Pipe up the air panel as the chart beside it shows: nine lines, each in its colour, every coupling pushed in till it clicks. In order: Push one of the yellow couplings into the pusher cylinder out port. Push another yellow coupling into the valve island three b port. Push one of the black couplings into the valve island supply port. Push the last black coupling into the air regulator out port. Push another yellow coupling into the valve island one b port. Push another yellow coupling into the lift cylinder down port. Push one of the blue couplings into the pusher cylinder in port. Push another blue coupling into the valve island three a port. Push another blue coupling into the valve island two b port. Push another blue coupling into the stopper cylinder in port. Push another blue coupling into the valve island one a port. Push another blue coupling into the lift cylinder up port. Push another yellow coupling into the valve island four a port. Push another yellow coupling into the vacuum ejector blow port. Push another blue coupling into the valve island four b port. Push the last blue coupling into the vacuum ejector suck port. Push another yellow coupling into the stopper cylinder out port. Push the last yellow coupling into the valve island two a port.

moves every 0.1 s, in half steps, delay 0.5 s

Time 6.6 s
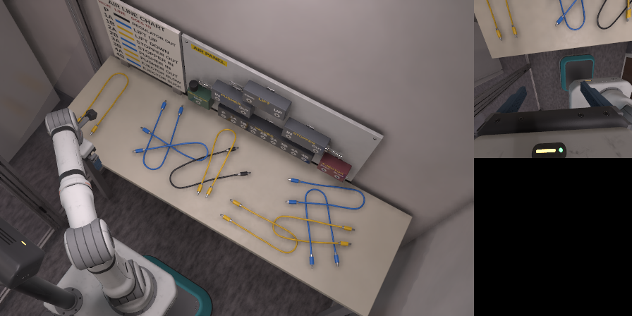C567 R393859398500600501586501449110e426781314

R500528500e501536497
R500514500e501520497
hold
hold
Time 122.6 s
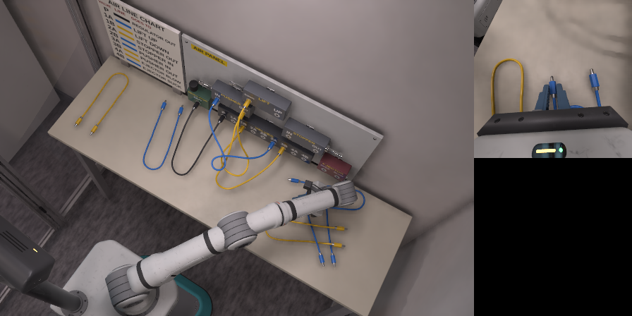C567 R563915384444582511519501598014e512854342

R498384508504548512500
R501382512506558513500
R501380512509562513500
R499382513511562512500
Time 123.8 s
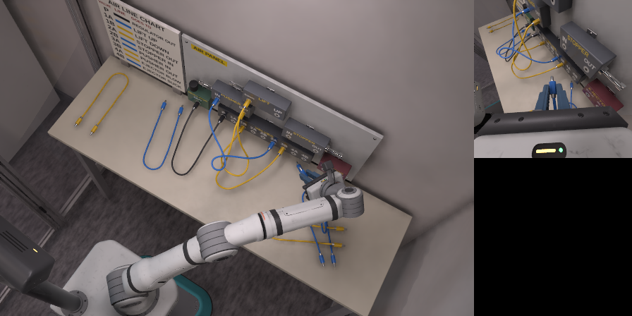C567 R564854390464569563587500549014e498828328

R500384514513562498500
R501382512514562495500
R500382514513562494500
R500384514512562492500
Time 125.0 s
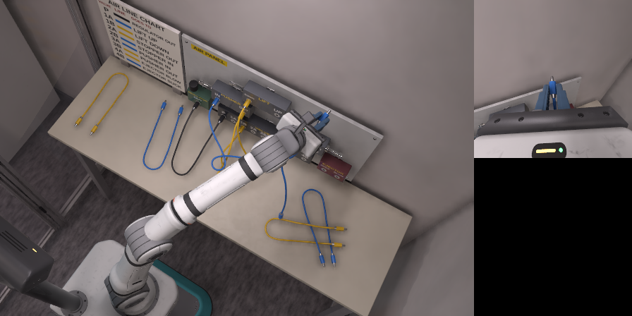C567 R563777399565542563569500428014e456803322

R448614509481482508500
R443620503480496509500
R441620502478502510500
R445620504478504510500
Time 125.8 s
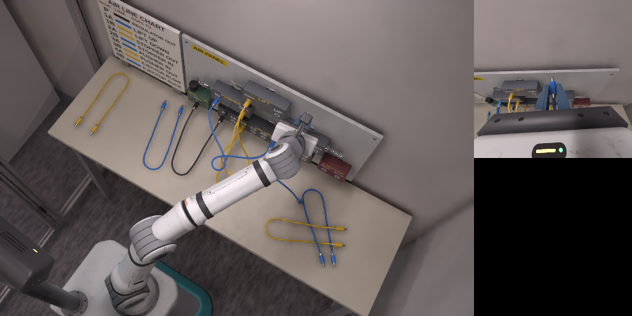C567 R553803407534557575591500459014e459803323

R451620503487502506500
R453620503487502506500
R459622511489502505500
R469624526491502504500
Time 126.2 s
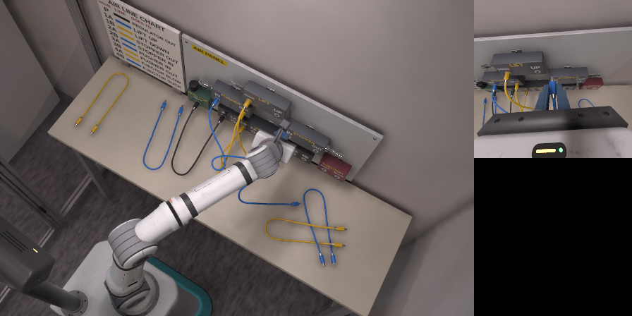C567 R541828408532569565590500456014e447800319

R480620538493504505500
R491612550495504503500
R501602558497502502500
R507582556498502501500
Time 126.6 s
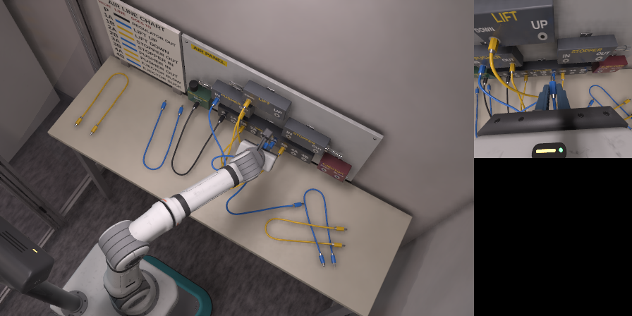C567 R531854409530576558589500454014e442799318

R509558545
R505534528500502500500
hold
hold
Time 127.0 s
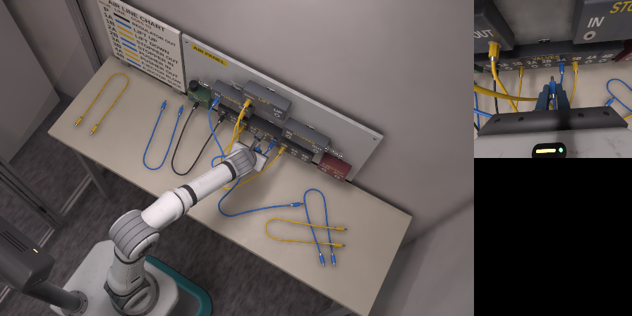C567 R528879418529579554588500452014e447801325

hold
hold
hold
hold
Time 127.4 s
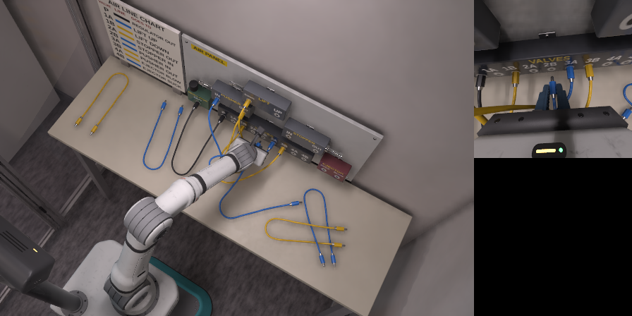C567 R530890426529580553587500451014e455805334

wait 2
R502502503502500499500
R504502509507500495500
R506502513510502493500
R508502512507502495500
R507502510
R507502510
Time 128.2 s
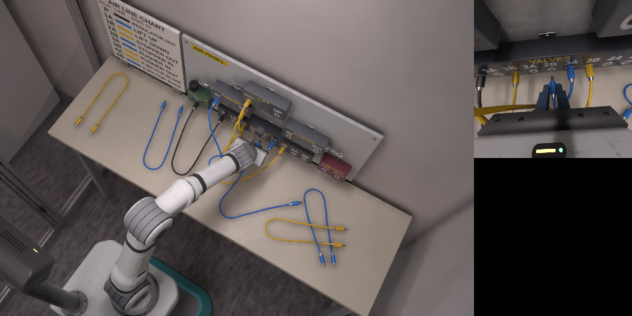C567 R530890426529580553587500451014e455805334

R505504511
R505504511
R507502510
R506502513
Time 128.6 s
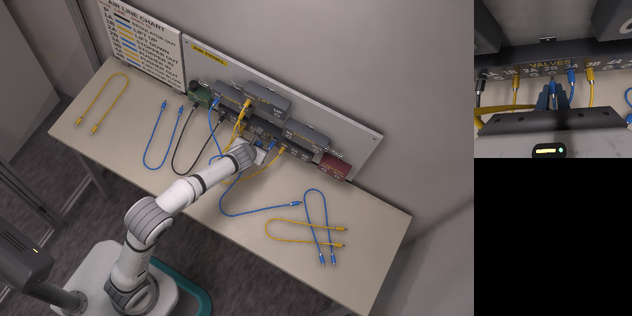C567 R531889428532576556587500450014e455805335

R507502514
R509502516
R510502518
R512502521
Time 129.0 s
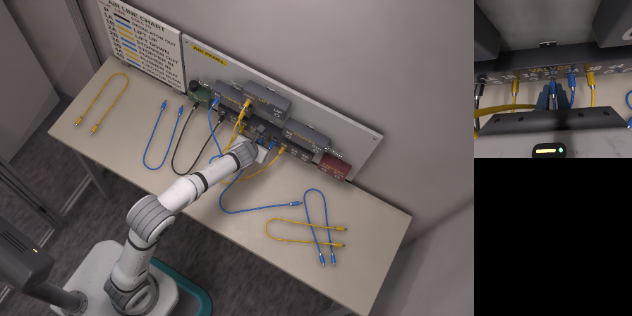C567 R532890430532576556587500450014e456806336

R512502521
hold
hold
R506502508
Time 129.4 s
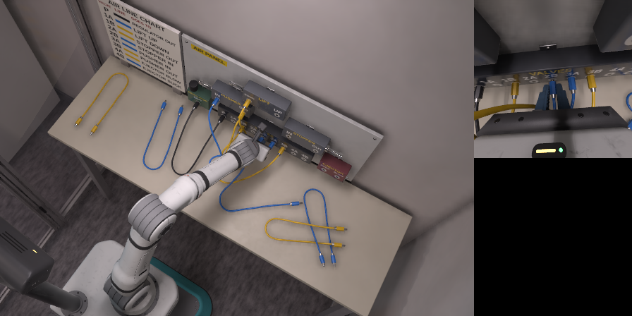C567 R533890431532577556587500450014e457806338

R503502505
hold
hold
R500502500500500500500
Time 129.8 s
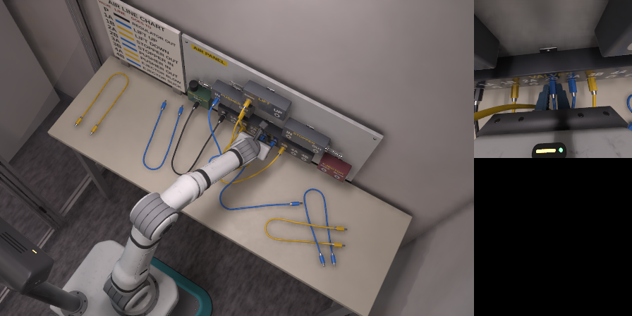C567 R533890433531577556587500451013e458807339

hold
hold
hold
R501502502500500500515
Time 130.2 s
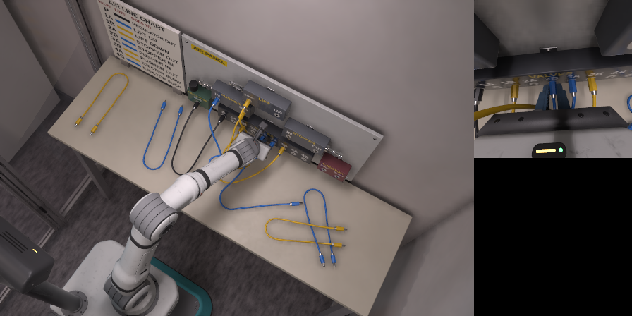C567 R533890433532576556587500451013e457807338

hold
hold
R500504500
R498502497
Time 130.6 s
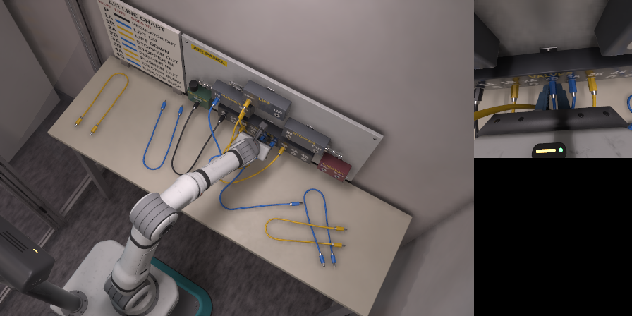C567 R533890433532576556587500451013e457807338

R494494485502502499500
R489482471502504499500
R502458457500508500500
R521432449497514502500
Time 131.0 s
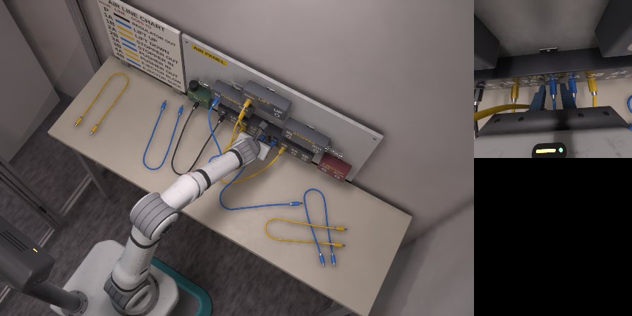C567 R533890433532576556587500451028e457807338

R542414452495520503500
R558406457495524503500
R566404459495528503500
R567404456495530503500
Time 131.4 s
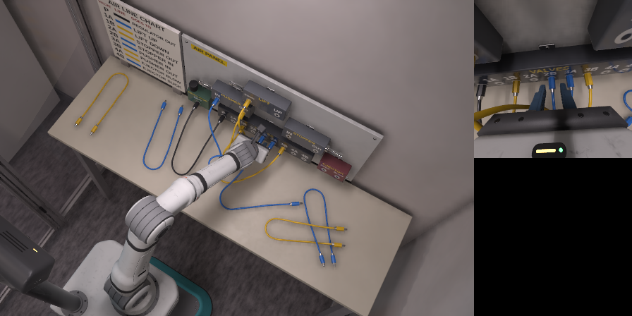C567 R532887428533576556586500449028e455805335

R562424445497538502500
R557458431498548501500
R545520432498548501500
R534580440498542501500
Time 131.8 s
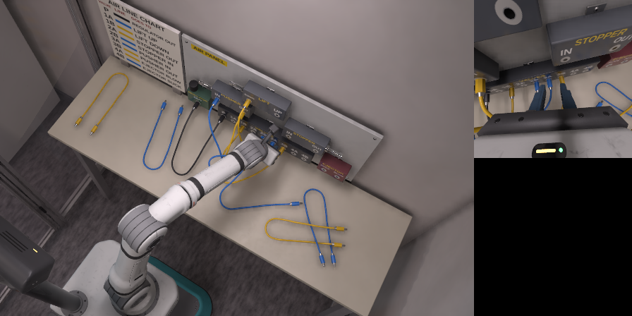C567 R542868418540578549577500437028e452803329

R528614446498538501500
R527616447498538501500
R526614446498538501500
R525614449498536504500
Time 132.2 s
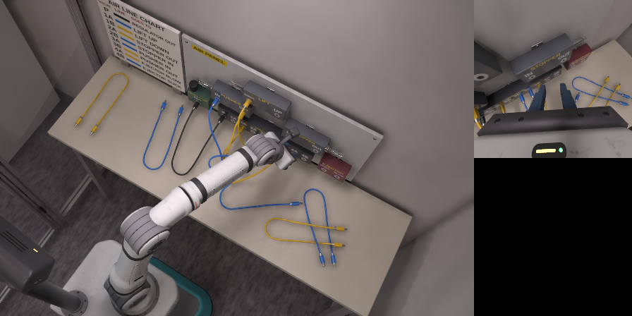C567 R554854405550580533555501416028e453803327

R521608454499532503500
R517602461499526503500
R510582476498516501500
R505560489500508500500
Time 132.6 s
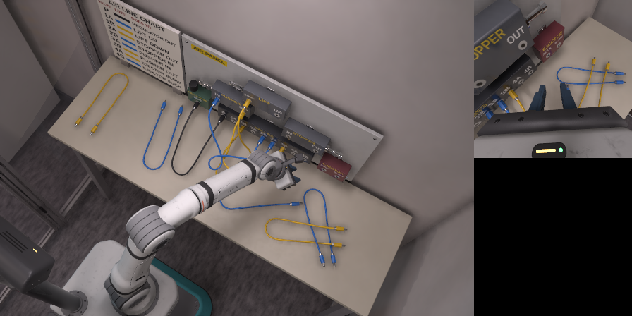C567 R561877393557581517528500404028e457804329

R499532496
R499512498
hold
hold
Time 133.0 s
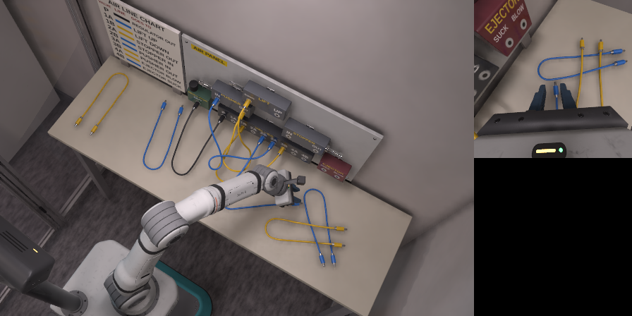C567 R565900384557582504507500400028e465808333

hold
R497520499499496498500
R497540499501492497500
R497550499
R499546498500498500500
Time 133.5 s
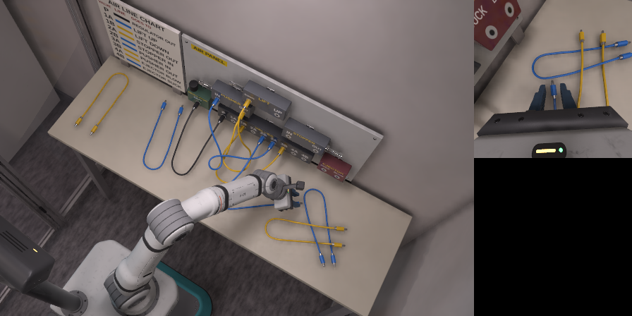C567 R565905384557582503505500400028e468810335

R498530501500498500500
hold
R499502498
hold
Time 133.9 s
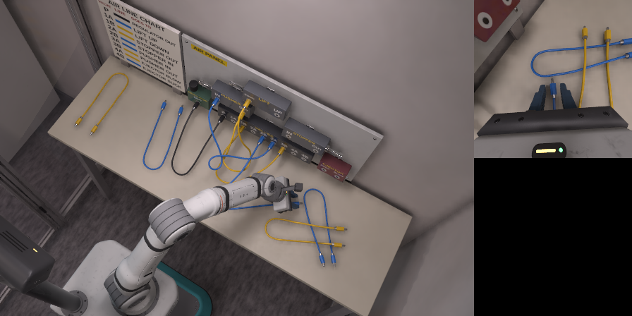C567 R565910384558581505509500400028e469810336

hold
hold
R500502500500500500472
hold
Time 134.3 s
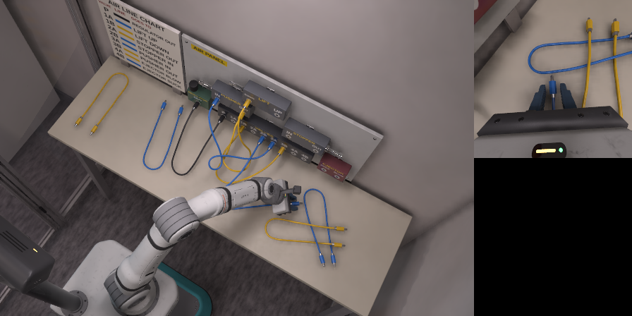C567 R565915384558581506509500400028e471812338

hold
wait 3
R500492500
R500474500
R498448501500498500500
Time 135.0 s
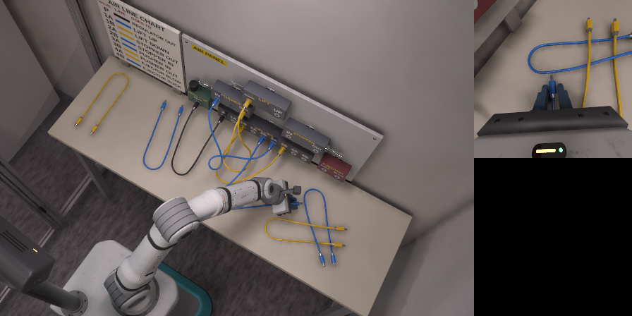C567 R565915383558581506509500400015e471812338

R498424504500496500500
R496408508500490500500
R495396513500482500500
R489392522500472500500
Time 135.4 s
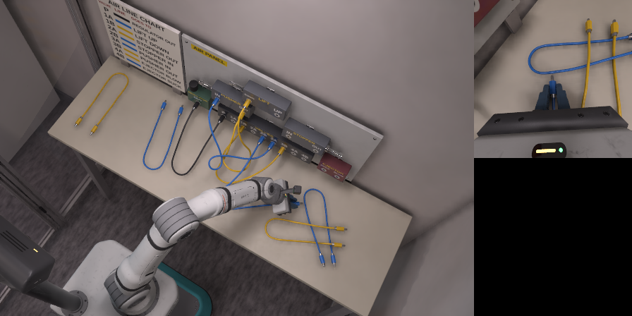C567 R565914384558581506509500400013e471812337

R480396538500464500500
R470408555500456500500
R463422569502448499500
R461440573502444499500
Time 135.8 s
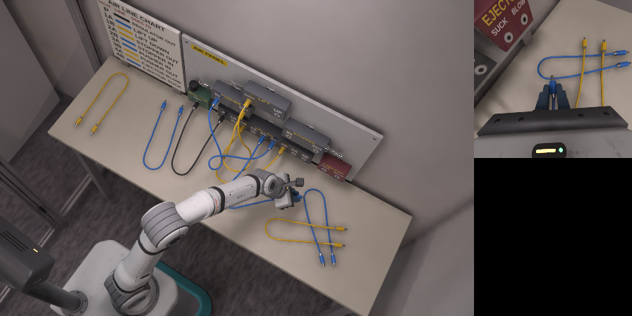C567 R564896385558581509515500401013e465808333

R462460572503442498500
R468476566503444498500
R472486558502448499500
R477494548502458499500
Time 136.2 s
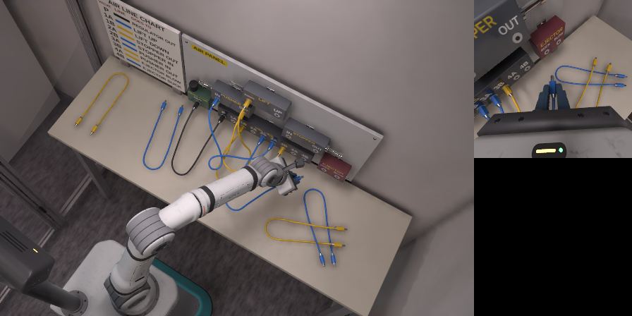C567 R559875394553581525542500409013e457804327

R483498536502468499500
R490498521502480499500
R496500508
R498502501
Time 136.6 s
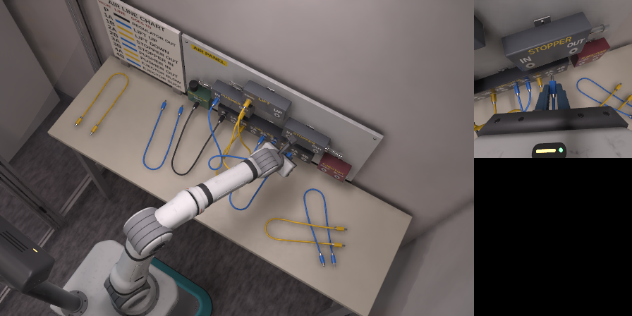C567 R551866409540580546575500434013e455803327

hold
hold
hold
R501502502498500501500
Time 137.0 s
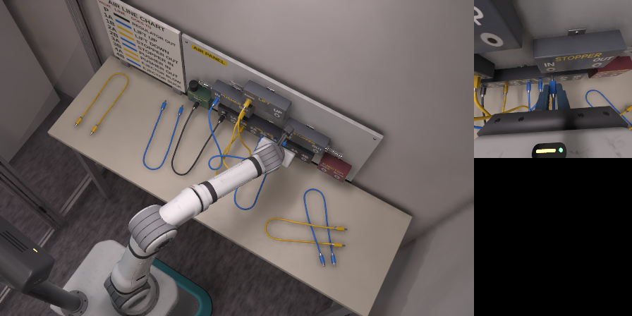C567 R548865416530579553587500451013e458804329

R503502505495500503500
R506502508493500505500
R504504509495500503500
R504504509497500502500
R506502508
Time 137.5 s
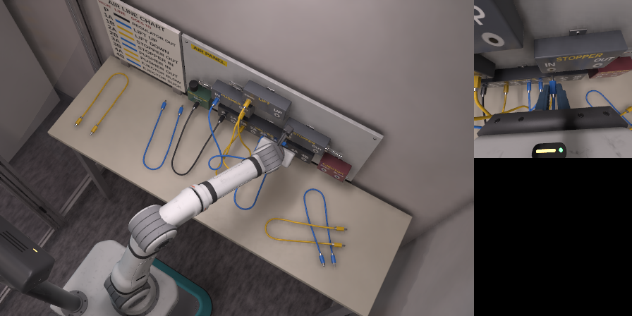C567 R548865416530579553587500451013e458804329

R506500508
R504502509
R505502511
R507504510
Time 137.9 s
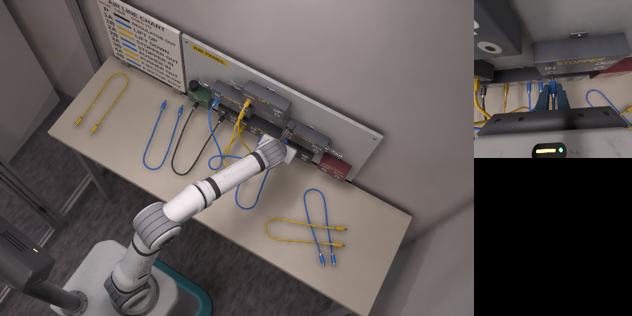C567 R549865418528582550587500451013e460806332

R508504512
R507504514
R509504516
R511504519
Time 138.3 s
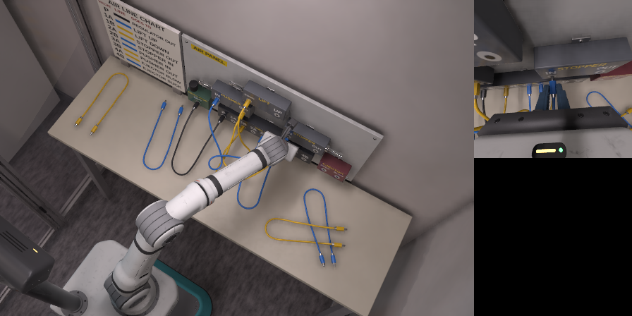C567 R550865420528582550587500451013e462807333

R512504521
R511504519
hold
hold
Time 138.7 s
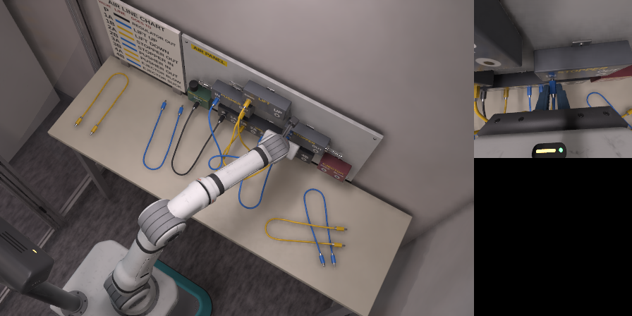C567 R551865421527583549587501451013e463807335

R506502508
R505502507
hold
hold
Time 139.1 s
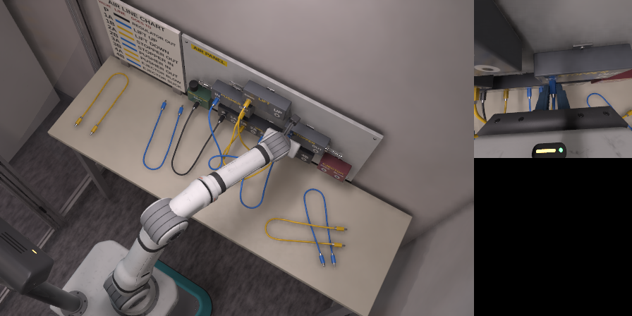C567 R551865422527583549587501451013e464808336

hold
R501504502500500500500
hold
hold
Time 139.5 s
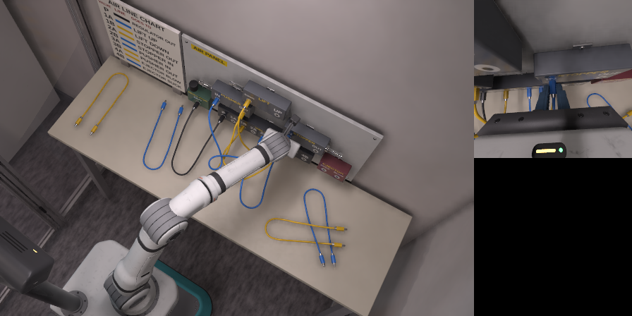C567 R551865422527583549587501451013e464808336

hold
R500502500
hold
hold
hold
R500502500500500500515
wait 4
R496490491502500499500
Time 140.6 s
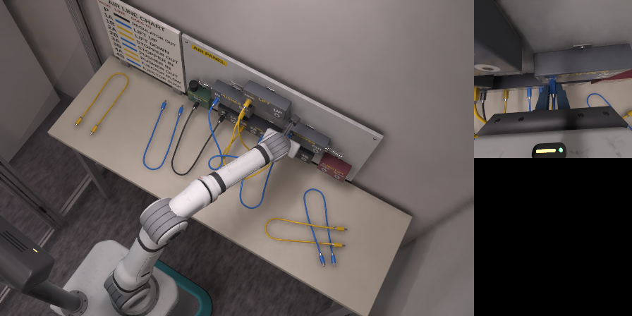C567 R551865422527583549587501451013e464808335

R492474479503504498500
R498450458501516497500
R507432444501530497500
R522436434502544499500
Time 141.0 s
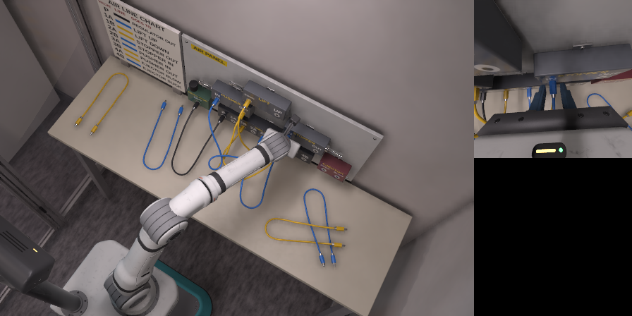C567 R551865422527583549587501451028e464808335

R531452430502554499500
R536482429501560497500
R535506427502562496500
R535520427502562496500
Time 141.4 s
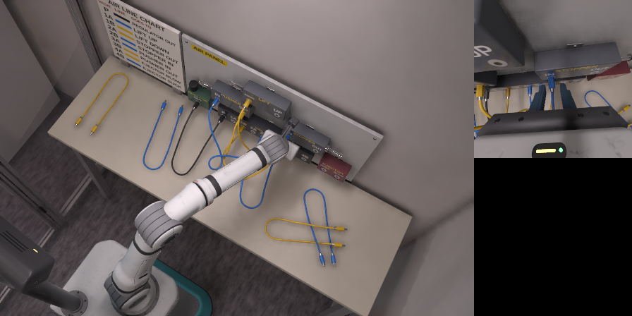C567 R551859417530582549585500447028e460806332

R534524426499562496500
R532530427498562494500
R532536427500562493500
R534546426499562496500
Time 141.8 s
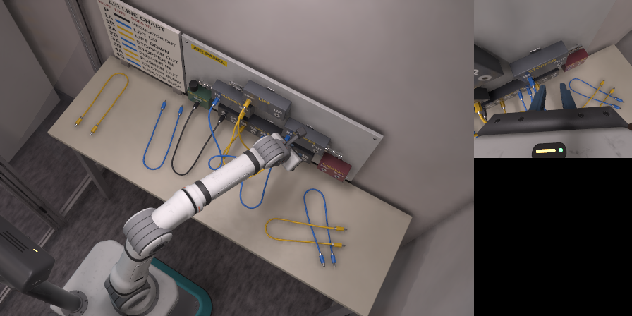C567 R556848402547581535559500419028e455803326

R534552426499562496500
R534562426497562495500
R532570427497562495500
R532574427497562495500
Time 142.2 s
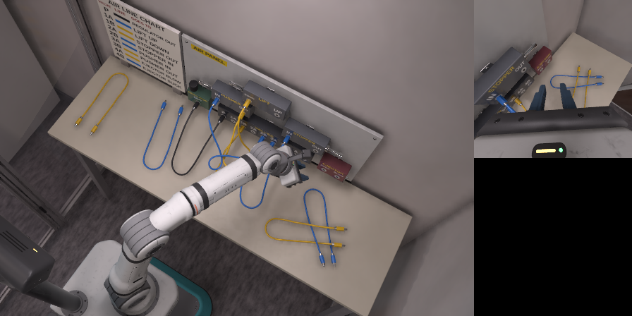C567 R564853386561579511517500401028e454802325

R532574427497562495500
R532572427497562495500
R532572427495562496500
R532572427495562496500
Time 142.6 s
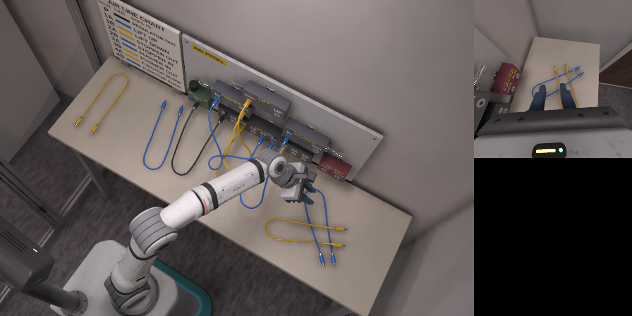C567 R571863370562577482471500404028e460805329

R531572430495560496500
R528574435496554498500
R525576444496546498500
R515568465497530499500
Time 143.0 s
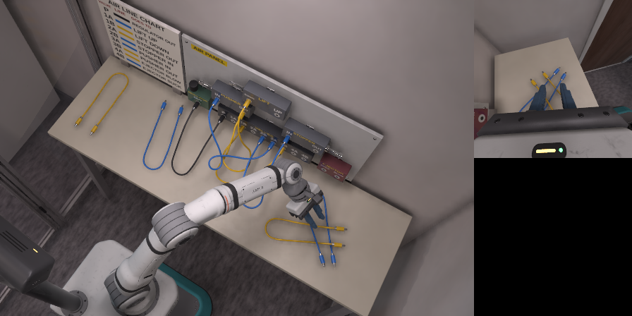C567 R578879354549574454431500427028e473812334

R505554487
R501530497500502500500
hold
R500504500
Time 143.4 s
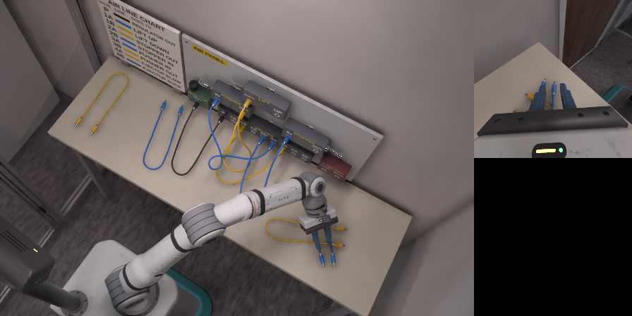C567 R584894339525572435407500464028e490825338

hold
hold
hold
R499520503500496500500
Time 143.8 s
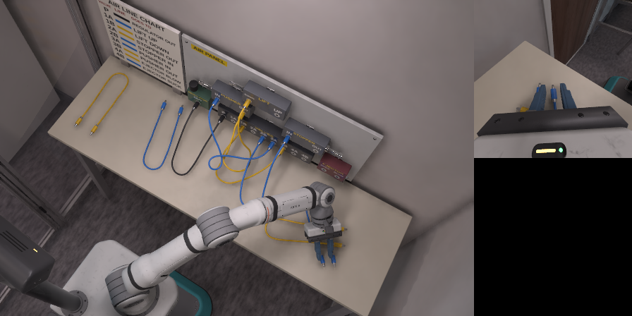C567 R586905334516571431403500477028e498832339

R499540506500492500500
R498548504500492500500
R498544501
R500528500
hold
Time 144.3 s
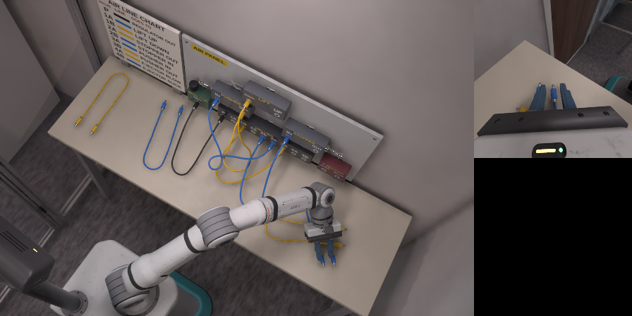C567 R586905334516571431403500477028e498832339

hold
hold
R500502500
hold
